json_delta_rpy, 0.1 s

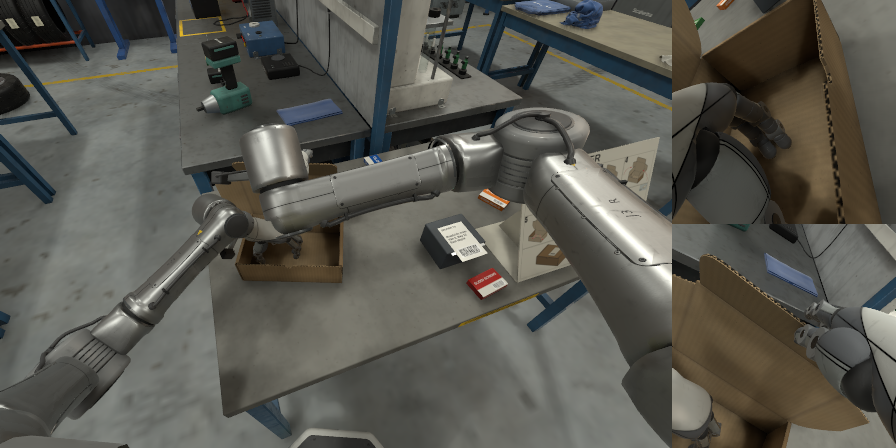R 571 126 263, 9 0 -100, 100 4 9, 37, tips 31 107 98, 29 155 105, 5 165 111, -19 156 105. L 585 188 18, 1 0 -100, -40 92 -1, 73, tips 11 -6 134, 25 -95 135, 7 -95 135, -11 -43 71. Base. Head 3 49. Camera 129 5 697, 65 4 -76, 6 -100 0

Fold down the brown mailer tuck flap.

{"right": {"position": {"x": 2.7, "y": 0.0, "z": 7.9}, "rotation": {"roll": 0.3, "pitch": -3.9, "yaw": 0.0}, "grip": 0.37, "thumb": {"thumb_x": -0.2, "thumb_y": -1.9, "thumb_z": 1.7}}, "left": {"grip": 0.70}}
